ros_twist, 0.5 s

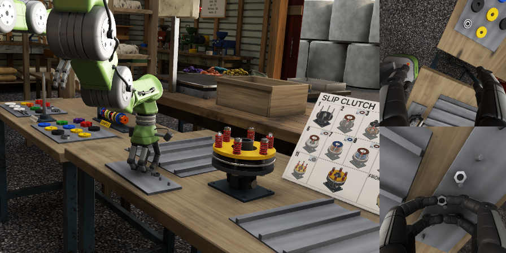R 491 -37 824, 0 -1 -100, -98 -18 0, 12, tips 18 -15 129, 18 13 129, -18 7 126, -18 -7 126. L 622 416 1036, 1 0 -100, 100 9 1, 126, tips 19 74 147, 18 -74 147, -18 -74 146, -18 74 147. Base. Camera -482 -799 1250, 83 52 -22, 54 -84 6

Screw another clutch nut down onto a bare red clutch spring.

right_twist: {linear: {x: 0.000, y: 0.000, z: 0.001}, angular: {x: 0.00, y: 0.00, z: 0.00}}
right_gripper: {position: 0.000}
right_thumb: {thumb_x: 0.001, thumb_y: -0.019, thumb_z: 0.014}
right_index: {index_x: 0.000, index_y: 0.029, index_z: 0.023}
right_middle: {middle_x: 0.000, middle_y: 0.028, middle_z: 0.022}
right_ring: {ring_x: 0.000, ring_y: -0.028, ring_z: 0.022}
left_twist: {linear: {x: 0.000, y: 0.000, z: 0.000}, angular: {x: 0.00, y: 0.00, z: 0.00}}
left_gripper: {position: 0.126}
left_thumb: {thumb_x: 0.000, thumb_y: 0.000, thumb_z: 0.000}
left_index: {index_x: 0.000, index_y: 0.000, index_z: 0.000}
left_middle: {middle_x: 0.000, middle_y: 0.000, middle_z: 0.000}
left_ring: {ring_x: 0.000, ring_y: 0.000, ring_z: 0.000}
cmd_vel: {linear: {x: 0.000, y: 0.000}, angular: {z: 0.000}}
